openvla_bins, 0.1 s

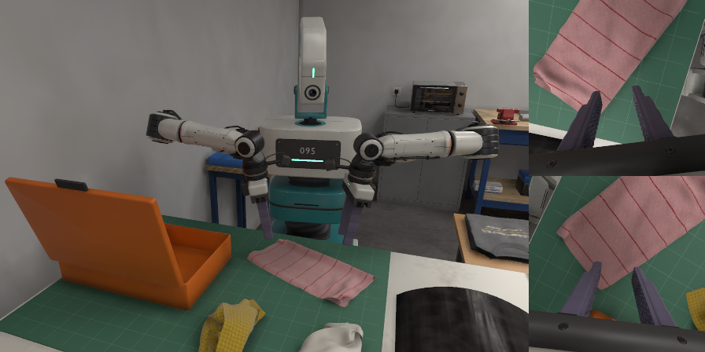R 10 154 1093, 18 92 35, 3 35 -93, 46. L 225 166 1066, -15 93 34, -3 -35 94, 46. Base. Camera 629, -1 -94 -34

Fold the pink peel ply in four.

127 130 123 128 116 122 92 126 127 130 128 115 124 91 128 128 128
